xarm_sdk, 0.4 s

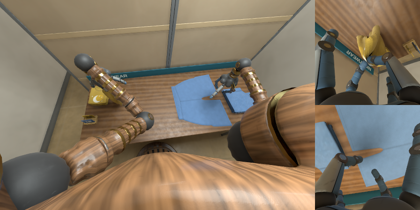R 547 -658 188, 0 0 -100, 87 49 0, 45, tips 0 -33 179, 146 0 157, 0 32 179, -146 0 158. L 635 262 341, 29 0 -96, -96 3 -29, 0, tips 0 12 174, 116 0 177, 3 -7 173, -116 0 177. Base. Camera 98 -15 968, 44 -7 -89, -16 -99 0
right.set_servo_cartesian([547.0, -657.7, 188.0, -179.8, 0.0, 119.7])
right.set_gripper_position(198)
right.move_thumb(0.0, -32.7, 179.1)
right.move_index(146.1, 0.0, 157.2)
right.move_middle(-0.1, 32.4, 178.7)
right.move_ring(-145.5, 0.0, 157.8)
left.set_servo_cartesian([634.7, 262.4, 341.5, -163.4, 0.4, -91.6])
left.set_gripper_position(0)
left.move_thumb(0.0, 12.4, 174.2)
left.move_index(115.9, 0.0, 177.3)
left.move_middle(2.6, -7.1, 172.6)
left.move_ring(-115.8, 0.0, 176.9)
base.move(0.0, 0.0, 0.0)

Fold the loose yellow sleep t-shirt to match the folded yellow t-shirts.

right.set_servo_cartesian([547.2, -657.9, 188.3, -179.8, 0.1, 119.7])
right.set_gripper_position(200)
right.move_thumb(0.0, -32.9, 179.2)
right.move_index(146.3, 0.0, 157.0)
right.move_middle(-0.1, 32.9, 178.9)
right.move_ring(-145.5, 0.0, 158.2)
left.set_servo_cartesian([604.1, 235.0, 337.4, -163.5, 0.0, -91.4])
left.move_thumb(0.0, -6.4, 161.0)
left.move_index(115.6, 0.0, 177.4)
left.move_middle(0.2, 19.2, 151.5)
left.move_ring(-116.2, 0.0, 176.8)
base.move(0.1, 0.1, 0.0)
